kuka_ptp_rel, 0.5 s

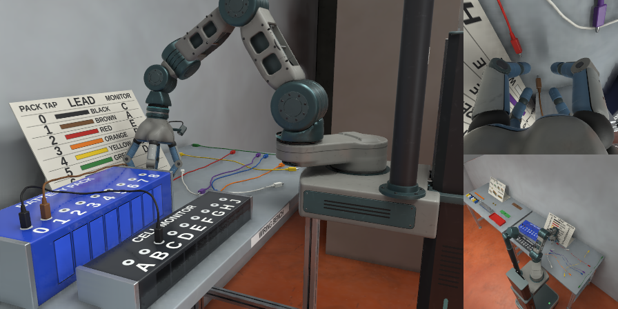R joints -45 43 24 110 -16 43 -109, 552 206 52, 2 20 -98, -54 82 16, 58, tips 0 -39 158, 39 0 157, 0 38 157, -39 0 158. Torso joints 592. Base. Camera -119 1043 360, 45 -87 -23, -89 -46 -1

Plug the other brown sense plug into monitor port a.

PTP_REL {A1 0.80, A2 -0.15, A3 0.96, A4 -0.41, A5 -1.55, A6 -0.34, A7 -1.17}
GRIP(35.6)
SET_thumb({thumb_x 0.0, thumb_y 13.1, thumb_z -0.3})
SET_index({index_x -11.7, index_y 0.0, index_z -0.3})
SET_middle({middle_x 0.0, middle_y -12.1, middle_z 0.1})
SET_ring({ring_x 12.8, ring_y 0.0, ring_z 0.0})
